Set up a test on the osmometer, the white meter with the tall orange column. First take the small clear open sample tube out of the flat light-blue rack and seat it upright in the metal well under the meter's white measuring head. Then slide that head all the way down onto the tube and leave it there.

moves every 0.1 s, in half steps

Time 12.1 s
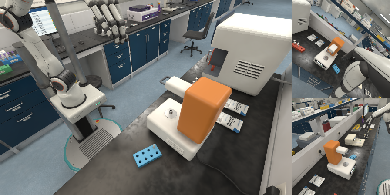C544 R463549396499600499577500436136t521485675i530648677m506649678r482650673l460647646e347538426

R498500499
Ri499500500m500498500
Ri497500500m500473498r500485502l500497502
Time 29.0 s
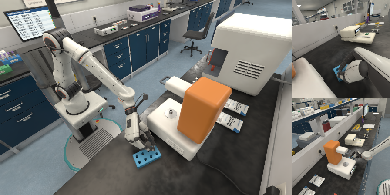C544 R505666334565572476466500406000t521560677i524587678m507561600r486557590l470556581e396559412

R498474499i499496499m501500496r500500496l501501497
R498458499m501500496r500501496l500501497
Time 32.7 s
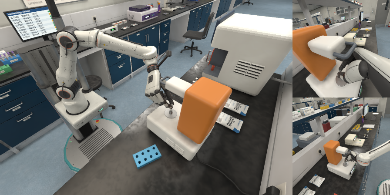C544 R531630372561572468453500412000t519560676i523587678m509563594r485559584l469558576e403561424

hold
hold
R498500499
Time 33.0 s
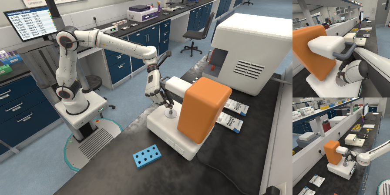C544 R531630372561572468453500412000t519560676i523587678m509563594r485559584l469558576e403561424

R500502500
R498504499
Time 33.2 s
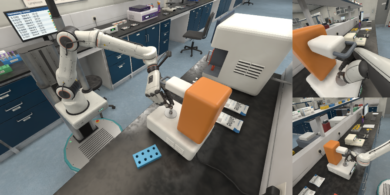C544 R531630372561572468453500412000t519560676i523587678m509563594r485559584l469558576e404561424

R498502499
R496502498
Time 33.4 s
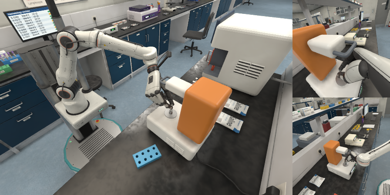C544 R531631372561572468453500412000t519560676i523587678m509563594r485559584l469558576e404561424

R496502498
R496502498
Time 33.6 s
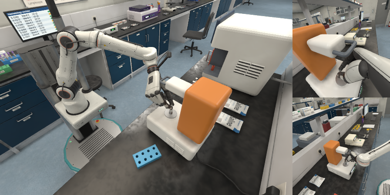C544 R531631372562572468453500412000t519560676i523587678m509563594r485559584l469558576e404561424

R498502499
R498504499
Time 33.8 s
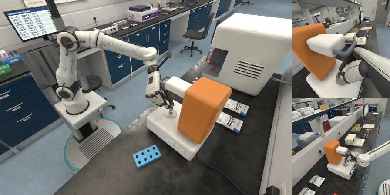C544 R531632372561572468453500412000t519560676i523587678m509563594r485559584l469558576e404562424

R497506501
R496508500
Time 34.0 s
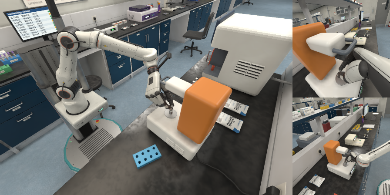C544 R531632372561572468453500412000t519560676i523587678m509563594r485559584l469558576e404562424

R496510500
R498510499
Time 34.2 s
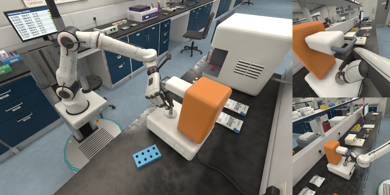C544 R531634372561572468453500412000t519560676i523587678m509563594r485559584l469558576e404562424

R498508499
R498508499
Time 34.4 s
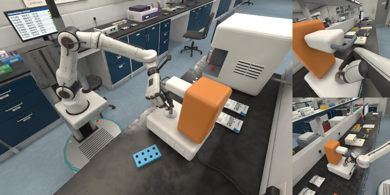C544 R531635372561572468453500412000t519560676i523587678m509563594r485559584l469558576e405562424

R497506501
R497504501
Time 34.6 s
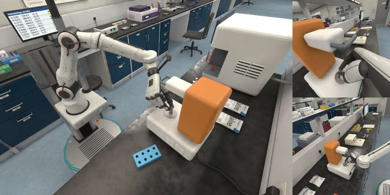C544 R531636372562572468453500412000t519560676i523587678m509563594r485559584l469558576e405562424

R496496498
hold
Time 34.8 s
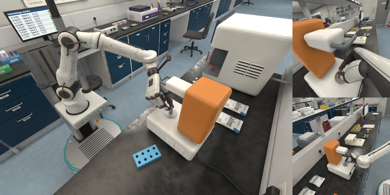C544 R531635372561572468453500412000t519560676i523587678m509563594r485559584l469558576e405562424

hold
hold
R497498501
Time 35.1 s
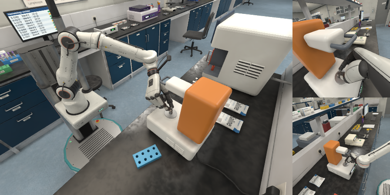C544 R531635372561572468453500412000t519560676i523587678m509563594r485559584l469558576e405562424

hold
Rt500502499i500498499
